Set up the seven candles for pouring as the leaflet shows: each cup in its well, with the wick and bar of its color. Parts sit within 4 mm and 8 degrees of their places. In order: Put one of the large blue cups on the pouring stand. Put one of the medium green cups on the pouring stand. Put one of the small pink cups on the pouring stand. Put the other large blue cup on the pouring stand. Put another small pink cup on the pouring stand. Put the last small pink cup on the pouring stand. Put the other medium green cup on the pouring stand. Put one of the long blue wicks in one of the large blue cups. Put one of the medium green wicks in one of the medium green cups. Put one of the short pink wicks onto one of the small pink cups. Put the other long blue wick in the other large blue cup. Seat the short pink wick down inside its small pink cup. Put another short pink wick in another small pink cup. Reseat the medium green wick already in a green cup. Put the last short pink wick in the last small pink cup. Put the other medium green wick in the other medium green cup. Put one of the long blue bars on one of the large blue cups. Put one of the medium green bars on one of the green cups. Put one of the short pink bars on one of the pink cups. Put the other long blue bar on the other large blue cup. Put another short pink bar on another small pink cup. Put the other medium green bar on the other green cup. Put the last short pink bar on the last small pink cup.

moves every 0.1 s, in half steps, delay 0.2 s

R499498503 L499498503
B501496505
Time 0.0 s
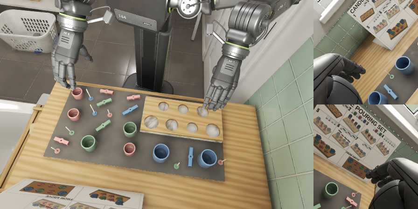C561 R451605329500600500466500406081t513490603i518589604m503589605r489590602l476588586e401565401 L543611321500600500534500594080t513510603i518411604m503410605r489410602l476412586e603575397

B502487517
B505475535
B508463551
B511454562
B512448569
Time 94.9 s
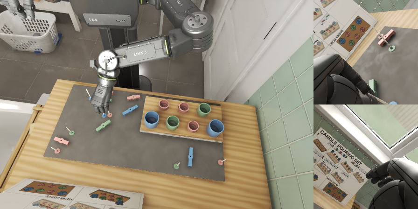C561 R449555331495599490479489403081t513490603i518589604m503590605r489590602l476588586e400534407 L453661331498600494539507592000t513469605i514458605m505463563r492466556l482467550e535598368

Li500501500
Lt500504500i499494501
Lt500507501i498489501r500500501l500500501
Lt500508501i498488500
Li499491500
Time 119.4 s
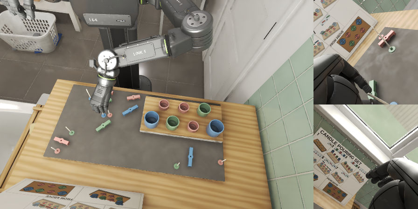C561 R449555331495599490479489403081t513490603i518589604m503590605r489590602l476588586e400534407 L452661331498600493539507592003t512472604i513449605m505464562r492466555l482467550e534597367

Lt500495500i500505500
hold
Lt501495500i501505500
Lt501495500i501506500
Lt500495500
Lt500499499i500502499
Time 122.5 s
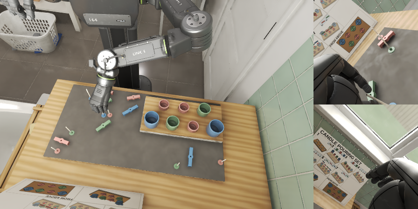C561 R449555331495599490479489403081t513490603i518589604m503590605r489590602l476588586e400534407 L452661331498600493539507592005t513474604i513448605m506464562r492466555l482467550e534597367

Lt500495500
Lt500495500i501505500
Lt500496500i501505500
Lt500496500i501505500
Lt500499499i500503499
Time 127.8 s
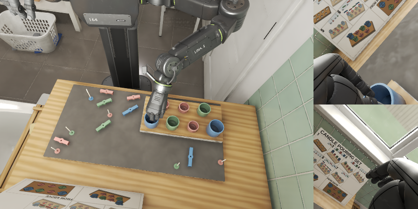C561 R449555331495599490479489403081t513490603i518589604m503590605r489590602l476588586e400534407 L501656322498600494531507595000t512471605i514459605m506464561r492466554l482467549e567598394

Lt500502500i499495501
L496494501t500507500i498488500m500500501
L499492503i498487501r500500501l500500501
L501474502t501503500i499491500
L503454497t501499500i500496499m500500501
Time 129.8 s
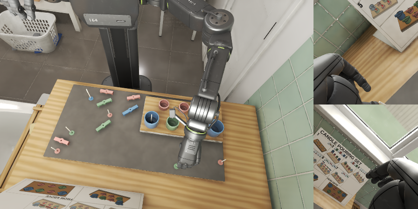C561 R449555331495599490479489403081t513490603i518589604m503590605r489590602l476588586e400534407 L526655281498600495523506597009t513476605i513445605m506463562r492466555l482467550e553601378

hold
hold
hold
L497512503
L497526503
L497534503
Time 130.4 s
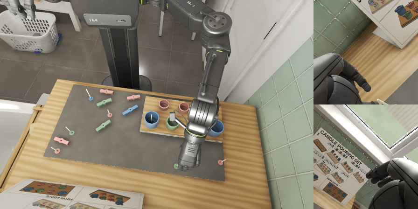C561 R449555331495599490479489403081t513490603i518589604m503590605r489590602l476588586e400534407 L526658281499600494523506597009t513476605i513445605m506463562r492466555l482467550e552603377

L499532503
L499520503
L499510503
hold
hold
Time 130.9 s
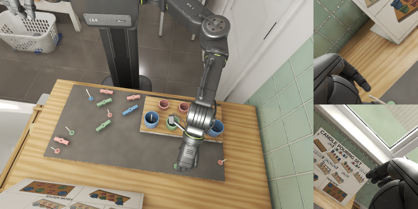C561 R449555331495599490479489403081t513490603i518589604m503590605r489590602l476588586e400534407 L526663281499600494523506597009t513476605i513445605m506463562r492466555l482467550e552606377

hold
Lt500494500i500504500
hold
Lt500494500i500504500
Lt500495500i501504500
Lt500495500i501504501
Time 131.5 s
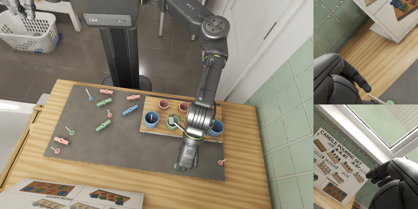C561 R449555331495599490479489403081t513490603i518589604m503590605r489590602l476588586e400534407 L526664281499600494523506597004t513472605i513448605m506463562r492466555l482467550e552606377

Lt500495500i501504500
Lt499495500i500506500
Lt500498499i500504499
Lt500498499i500503499m500500499r499500499l500500499
hold
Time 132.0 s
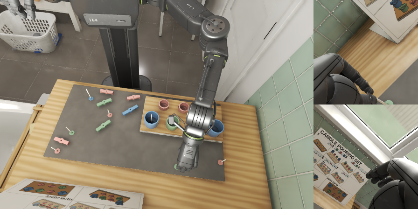C561 R449555331495599490479489403081t513490603i518589604m503590605r489590602l476588586e400534407 L526664281499600494523506597000t513466605i514453606m506463562r492466555l482467550e552606377

Li500500499m500500498
Lt501496499r500500499
hold
hold
L497478509
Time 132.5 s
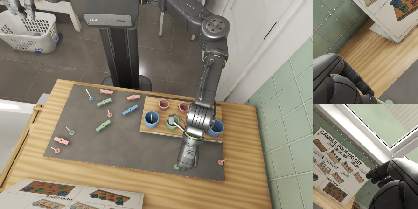C561 R449555331495599490479489403081t513490603i518589604m503590605r489590602l476588586e400534407 L526664281499600494523506597000t512468605i514456606m506463561r491466554l482467549e552606377

L495458518
L495438545500498500500e535454531
L491430572500496500500e551446549
L490432597500494500500
L487436613500492500500
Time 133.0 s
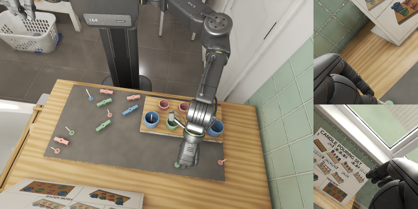C561 R449555331495599490479489403081t513490603i518589604m503590605r489590602l476588586e400534407 L526659283499600494523507597000t512468605i514456606m506463560r492466554l482467549e554603379

L487444619500492500500
L486448622503492501500
L486458622503492501500
L486470617503494501500
L489498593
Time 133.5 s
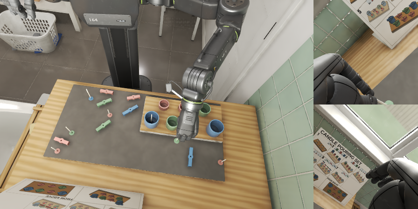C561 R449555331495599490479489403081t513490603i518589604m503590605r489590602l476588586e400534407 L524647303499600493518507598000t512468605i514456606m506463560r492466554l482467549e567595394

L492522563
L496526533502498499500e509504516
L496518514
hold
hold
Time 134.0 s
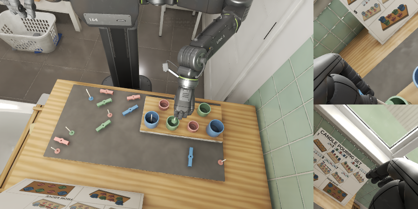C561 R449555331495599490479489403081t513490603i518589604m503590605r489590602l476588586e400534407 L523647320499600493515507599000t512468605i514456606m506463560r492466554l482467549e574597405

hold
hold
L499514503503500501500
L497528503
L497542503504500501500
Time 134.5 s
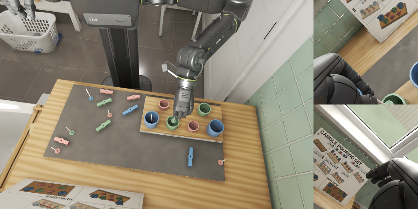C561 R449555331495599490479489403081t513490603i518589604m503590605r489590602l476588586e400534407 L523647320499600493514507599000t512468605i514456606m506463560r492466554l482467549e574596405

L497544503503500501500
L497542503
L499538503
L499528503
L499520503
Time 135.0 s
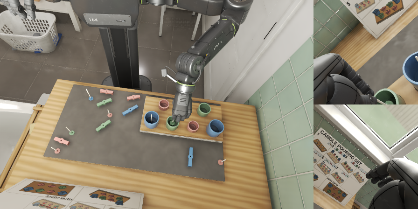C561 R449555331495599490479489403081t513490603i518589604m503590605r489590602l476588586e400534407 L523655320498600496514505599000t512468605i514455606m506463560r492466554l482467549e573598404

hold
hold
L499500503
hold
hold
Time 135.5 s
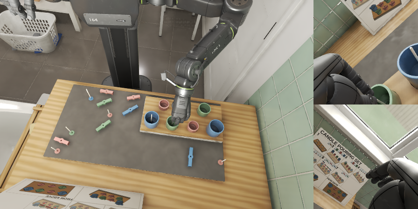C561 R449555331495599490479489403081t513490603i518589604m503590605r489590602l476588586e400534407 L523659320498600496514505599000t512468605i514455606m506463560r492466554l482467549e573600403

L499500503t500498499
Lt500501500
Li500499500
L496498501t500502500i500498500
Lt500502500i499496501
L496496501t500502500i499495501
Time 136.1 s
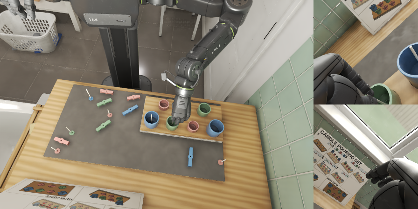C561 R449555331495599490479489403081t513490603i518589604m503590605r489590602l476588586e400534407 L523659320498600495514505599000t512469605i514456606m506463560r492466554l482467549e573600403

L499494503t500507500i498489500m500500501r500500501
L499490503i499490499l500500501
L495474504t500504499i499493498m500500502
L483456505i500497499r500500501
L451446511500502500500
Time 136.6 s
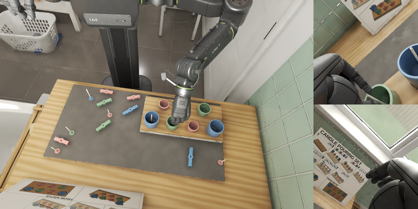C561 R449555331495599490479489403081t513490603i518589604m503590605r489590602l476588586e400534407 L523658320498600495514505599008t512476605i513447606m506463561r492466555l482467550e573600403

L417448515e477468465
L387462520500504500500
L373478523499504498500
L367492525497506499500
L364502528498506501500
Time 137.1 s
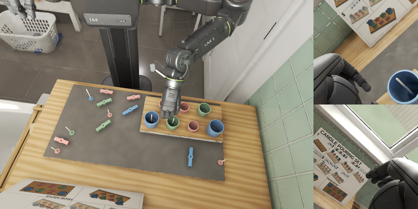C561 R449555331495599490479489403081t513490603i518589604m503590605r489590602l476588586e400534407 L510650323498600495515505599009t512476604i513445605m506463562r492466555l482467550e571596399

L364506528498508501500e431490421
L364508528498508501500e421486420
L364512528
L364516528498506501500
L366522527498506501500
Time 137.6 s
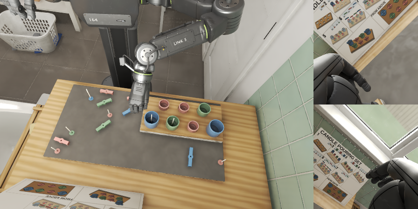C561 R449555331495599490479489403081t513490603i518589604m503590605r489590602l476588586e400534407 L484650327499600494520506598009t512476604i513445605m506463562r492466555l482467550e559593385

L376532524e400514433
L405544519
L440552515500502500500
L471542509
hold
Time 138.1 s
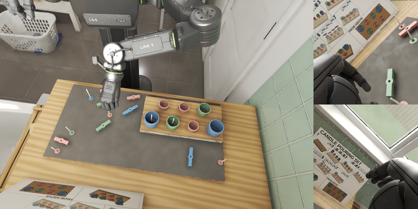C561 R449555331495599490479489403081t513490603i518589604m503590605r489590602l476588586e400534407 L460656331499600494522506597009t512476604i513445605m506463562r492466555l482467550e540594370

hold
hold
hold
L500512500
L500526500
L502534499
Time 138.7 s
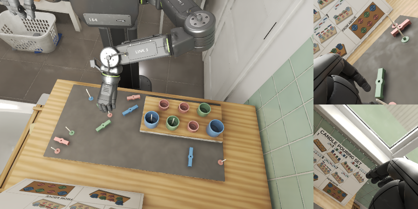C561 R449555331495599490479489403081t513490603i518589604m503590605r489590602l476588586e400534407 L458661332499600494523506597009t512476604i513445605m506463562r492466555l482467550e537597368

L501532502498500501500
L501522502
hold
L499504503
hold
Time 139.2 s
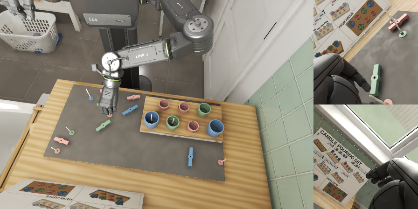C561 R449555331495599490479489403081t513490603i518589604m503590605r489590602l476588586e400534407 L458666332498600494523507597009t512476604i513445605m506463562r492466555l482467550e536601368

hold
hold
Lt500495500i500504500
hold
Lt500495500i500504500
Lt500496500i500504500
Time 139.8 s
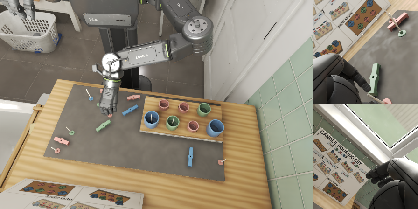C561 R449555331495599490479489403081t513490603i518589604m503590605r489590602l476588586e400534407 L458667332498600493523507597006t512474604i513447605m506463562r492466555l482467550e536601368

Lt500496500i500504500
Lt500496500i500505500
Lt500496500i500505500
Lt500495500i500505500
Lt500498500
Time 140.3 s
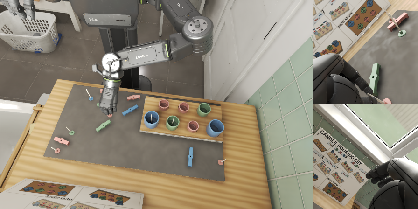C561 R449555331495599490479489403081t513490603i518589604m503590605r489590602l476588586e400534407 L458667332498600493523507597000t512468604i513453606m506463562r492466555l482467550e536601368

Lt501499499i501502499m500500499r500500499l500500499
hold
Lm500500498
Lr500500499
hold
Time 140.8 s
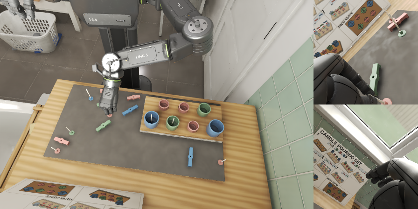C561 R449555331495599490479489403081t513490603i518589604m503590605r489590602l476588586e400534407 L458667332498600493523507597000t513469605i514456606m506463562r492466555l482467549e536601368

L499494503
L499472503
L503446501e506464506
L518414498e522444518
L538394494e541434531
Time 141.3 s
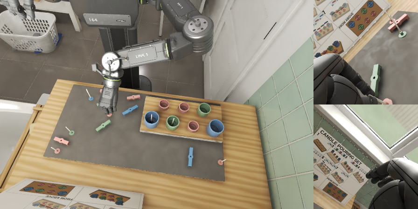C561 R449555331495599490479489403081t513490603i518589604m503590605r489590602l476588586e400534407 L458665332498600493523507597000t513469605i515457605m506463560r492466554l482467549e536601368

L568394491500498500500e567442548
L595408487e582458560
L616430483500496500500e593476571
L628448481e594486580
L636462479502496499500
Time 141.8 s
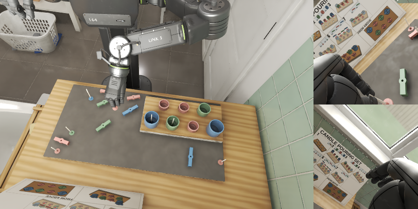C561 R449555331495599490479489403081t513490603i518589604m503590605r489590602l476588586e400534407 L469647330498600493522507597000t513469605i515457605m506463560r492466554l482467549e546590374

L638470478502496499500
L638472478500494500500
L638476480499494498500
L638476480499494498500
L638476480e548516573
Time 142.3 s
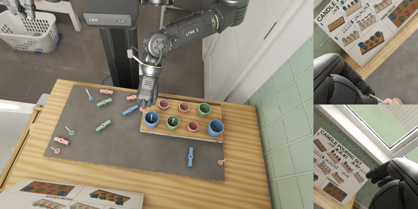C561 R449555331495599490479489403081t513490603i518589604m503590605r489590602l476588586e400534407 L496639325498600493519507598000t513469605i515457605m506463560r492466554l482467549e564590391

L638478478500494500500e540514567
L638484478
L638500478499494498500
L634518479
L612552484
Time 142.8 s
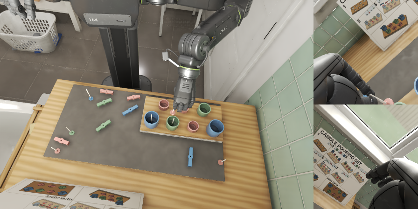C561 R449555331495599490479489403081t513490603i518589604m503590605r489590602l476588586e400534407 L524636321498600494516507598000t513469605i515457605m506463560r492466554l482467549e574594406

L586580488
L551592495
L525586499
L507558502500498500500
hold
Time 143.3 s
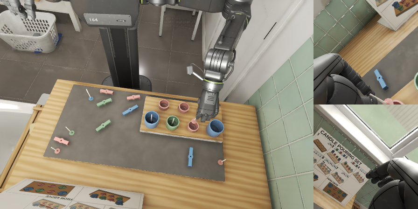C561 R449555331495599490479489403081t513490603i518589604m503590605r489590602l476588586e400534407 L543648317499600494515507599000t513469605i515457605m506463560r492466554l482467549e577600412

hold
hold
hold
L500514500497500497500e499498498
L500530500494500495500e499502498
L500540500e498504494
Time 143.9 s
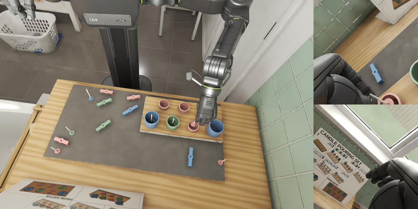C561 R449555331495599490479489403081t513490603i518589604m503590605r489590602l476588586e400534407 L544654317499600494514506599000t513469605i515457605m506463560r492466554l482467549e577602412

L499540503t501495499
L499532503t500495500i500501500
L499524503t500495500
hold
hold
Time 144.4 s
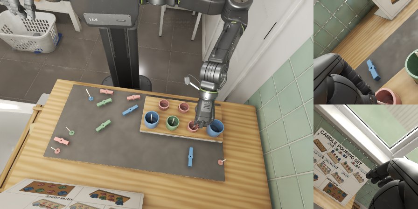C561 R449555331495599490479489403081t513490603i518589604m503590605r489590602l476588586e400534407 L544660317501600491514508599000t513466604i515459605m506463560r492466554l482467549e577602411

L499500503
Lm500500501
hold
Lr500500501
Lt501498499i500501499
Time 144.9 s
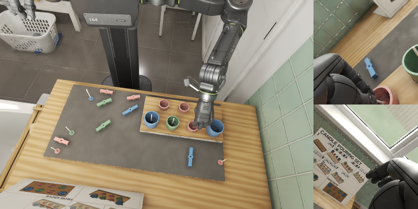C561 R449555331495599490479489403081t513490603i518589604m503590605r489590602l476588586e400534407 L544662317501600491514509599000t512466605i514457606m506463560r492466554l482467549e577603411

L496500501t500503499i499496500
Lt500508499i498491500m500500501r500500501l501500501
Lt500510500i498485501
L499496503i499491499l500500501
Lt500504500
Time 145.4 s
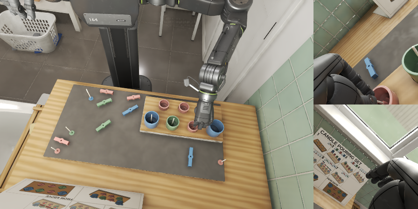C561 R449555331495599490479489403081t513490603i518589604m503590605r489590602l476588586e400534407 L544662317501600491514509599000t512468604i514455606m506463561r492466555l482467549e577603411

L499494503
L499494503
L495482504
L491462505
L468444512
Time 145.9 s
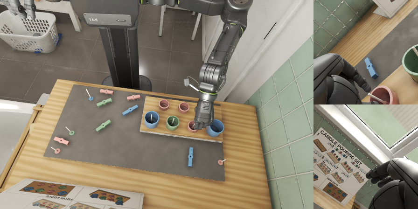C561 R449555331495599490479489403081t513490603i518589604m503590605r489590602l476588586e400534407 L544662317501600491514509599008t513476604i513446605m506463562r492466555l482467550e577603411

L435436520500502500500
L401442533500504500500
L380454537500506500500e488478474
L369470543
L363480545503506501500
